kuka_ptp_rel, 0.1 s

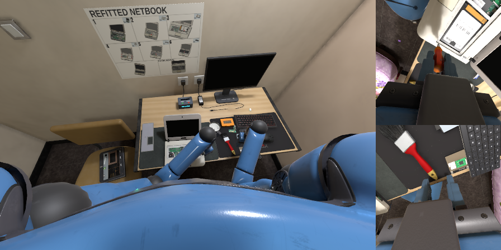R joints 28 -5 115 0 -110 -18, 358 -364 855, -1 1 -100, -18 -98 -1, 32. L joints -53 11 101 1 -111 164, 330 -115 877, 0 -1 -100, 93 36 -1, 20. Torso joints 705. Base. Head -5 60. Camera 97 -6 1614, 49 -4 -87, -8 -100 0

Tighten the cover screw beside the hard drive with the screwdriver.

L: PTP_REL {A1 -0.03, A2 -0.23, A3 -0.28, A4 0.04, A5 0.64, A6 0.53}
L: GRIP(0.1)
